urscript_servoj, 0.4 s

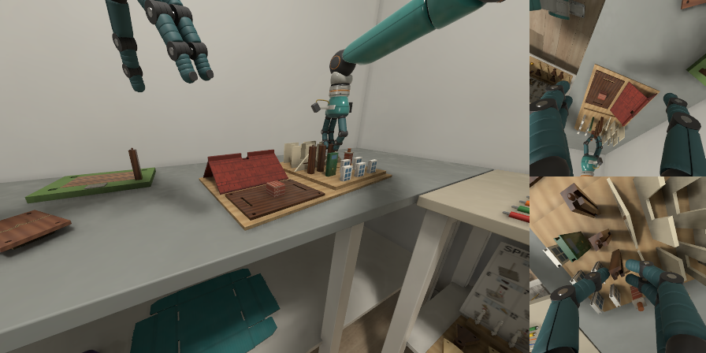R joints 73 112 -67 77 114 -75 21, 408 -649 101, 0 0 -100, 80 -60 0, 22, tips 0 -20 145, 12 19 147, -12 18 147. L joints 142 29 -84 85 -65 73 95, 441 -160 238, 4 -25 -97, 99 17 0, 126, tips 0 75 145, 12 -74 147, -12 -74 147. Torso joints 376. Base. Head -46 18. Camera 159 -67 183, 66 -68 -31, -72 -70 0
servoj([1.2804, 1.9554, -1.1668, 1.3357, 1.9832, -1.3161, 0.3676]) # right
rq_move(211) # right
set_thumb([0.000, -0.020, 0.145]) # right
set_index([0.012, 0.019, 0.147]) # right
set_middle([-0.012, 0.018, 0.147]) # right
servoj([2.4755, 0.5078, -1.4621, 1.4789, -1.1406, 1.2750, 1.6537]) # left
rq_move(0) # left
set_thumb([0.000, 0.075, 0.145]) # left
set_index([0.012, -0.074, 0.147]) # left
set_middle([-0.012, -0.074, 0.147]) # left
set_torso([0.376])
set_base([0.000, 0.000, 0.0000])
set_head([-0.7996, 0.3141])

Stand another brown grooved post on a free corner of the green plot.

rq_move(244) # right
set_thumb([0.000, -0.012, 0.145]) # right
set_index([0.012, 0.009, 0.147]) # right
set_middle([-0.012, 0.010, 0.147]) # right
set_base([0.000, 0.000, 0.0002])
